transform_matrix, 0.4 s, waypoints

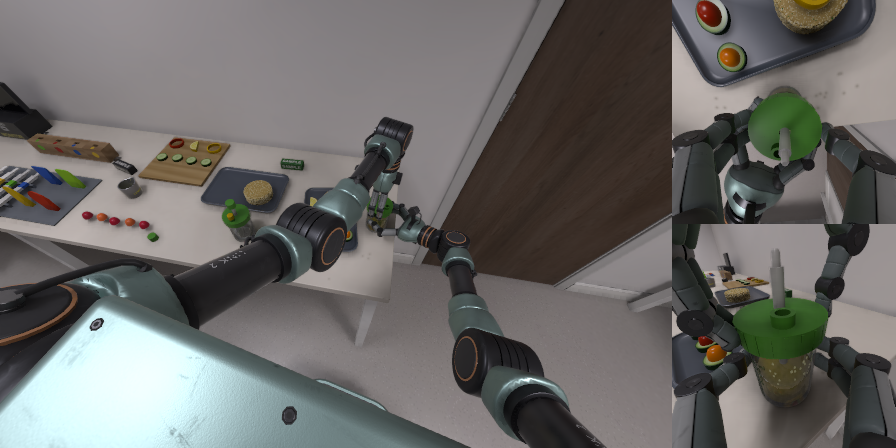R 648 72 55, 38 89 -24, 92 -39 0, 61, tips 0 -40 145, 12 37 146, -12 38 146. L 649 78 101, -1 0 -100, 100 -3 -1, 71, tips 0 46 145, 12 -42 146, -12 -42 147. Base. Head 20 53. Camera 125 25 684, 56 21 -80, 34 -94 0
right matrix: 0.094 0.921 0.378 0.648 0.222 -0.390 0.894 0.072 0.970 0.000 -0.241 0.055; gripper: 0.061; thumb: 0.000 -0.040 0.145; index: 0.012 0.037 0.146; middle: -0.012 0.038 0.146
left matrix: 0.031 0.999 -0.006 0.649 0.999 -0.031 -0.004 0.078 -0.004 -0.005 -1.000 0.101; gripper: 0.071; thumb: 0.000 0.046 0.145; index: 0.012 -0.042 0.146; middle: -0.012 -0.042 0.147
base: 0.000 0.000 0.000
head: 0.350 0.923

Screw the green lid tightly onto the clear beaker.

right matrix: 0.093 0.922 0.376 0.648 0.222 -0.387 0.895 0.072 0.971 0.000 -0.241 0.055; gripper: 0.046; thumb: 0.000 -0.005 0.135; index: 0.012 0.009 0.139; middle: -0.012 0.009 0.139
left matrix: 0.032 0.999 -0.006 0.648 0.999 -0.032 -0.004 0.078 -0.005 -0.006 -1.000 0.099; gripper: 0.081; thumb: 0.000 0.050 0.145; index: 0.012 -0.048 0.146; middle: -0.012 -0.048 0.146
base: 0.000 0.001 0.000
head: 0.351 0.923
